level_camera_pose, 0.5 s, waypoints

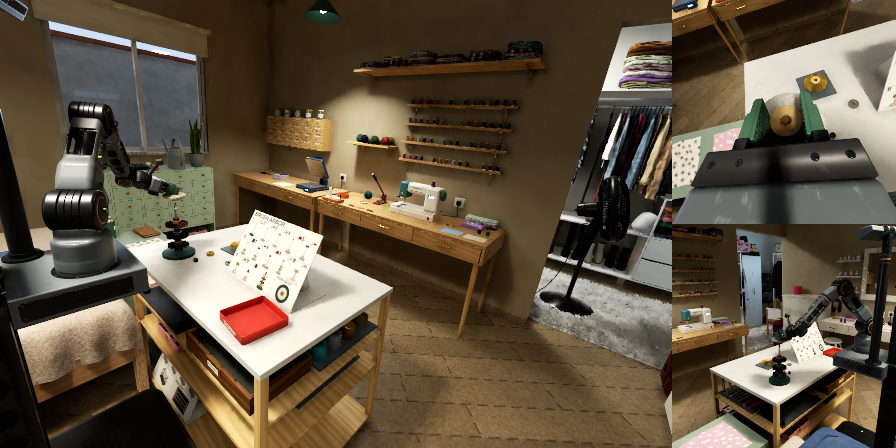R -710 328 1347, 68 36 64, 68 0 -73, 38. Base. Camera 1428, 3 31 95, 100 -8 0
R322582587568536564568500427038 B500500500

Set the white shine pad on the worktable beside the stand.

R311583603564535568572501431029
